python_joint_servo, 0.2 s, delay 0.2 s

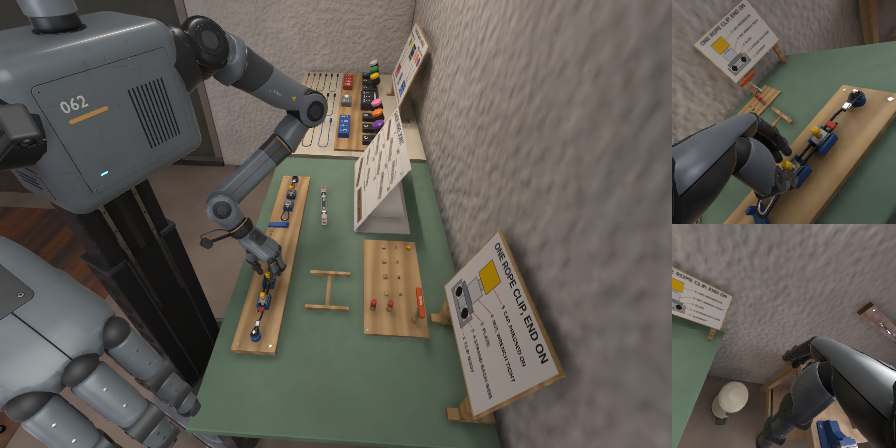R joints 26 51 8 138 55 -115 40, 477 -283 532, 0 0 -100, 100 0 0, 96, tips 17 -13 122, 29 106 123, 6 107 125, -18 107 121. L joints 32 52 -119 122 -24 -85 132, 238 127 68, 0 1 -100, -99 -16 0, 24, tips 16 -27 124, 25 -67 125, 6 -67 125, -13 -41 65. Torso joints 864. Base. Camera 671 -299 794, -34 65 -68, 88 47 2
right.servo_j([0.459, 0.888, 0.132, 2.404, 0.960, -2.003, 0.700])
right.gripper.move(0.096)
right.move_thumb(0.017, -0.013, 0.122)
right.move_index(0.029, 0.106, 0.123)
right.move_middle(0.006, 0.107, 0.125)
right.move_ring(-0.018, 0.107, 0.121)
left.servo_j([0.556, 0.908, -2.077, 2.129, -0.419, -1.490, 2.299])
left.gripper.move(0.024)
left.move_thumb(0.016, -0.027, 0.124)
left.move_index(0.025, -0.067, 0.125)
left.move_middle(0.006, -0.067, 0.125)
left.move_ring(-0.013, -0.041, 0.065)
torso.move(0.864)
base.move(0.000, 0.000, 0.000)

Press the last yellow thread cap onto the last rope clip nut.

left.servo_j([0.564, 0.939, -2.071, 2.171, -0.418, -1.498, 2.285])
left.gripper.move(0.023)
left.move_thumb(0.017, -0.027, 0.123)
left.move_index(0.026, -0.068, 0.125)
left.move_middle(0.006, -0.068, 0.125)
left.move_ring(-0.013, -0.040, 0.067)
